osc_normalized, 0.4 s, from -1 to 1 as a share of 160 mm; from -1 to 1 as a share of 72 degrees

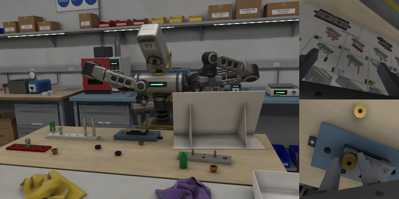R 310 -38 79, 0 0 -100, 55 -83 0, 31. L 270 300 207, 0 0 -100, -33 95 0, 110. Base. Camera 1576 312 467, -95 -23 -19, -23 97 -4

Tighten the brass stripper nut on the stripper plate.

[0.000, 0.000, 0.000, -0.001, 0.000, 0.687, 0.43, 0.000, 0.000, 0.000, 0.000, 0.000, 0.000, -1.00, 0.000, 0.000, 0.000]
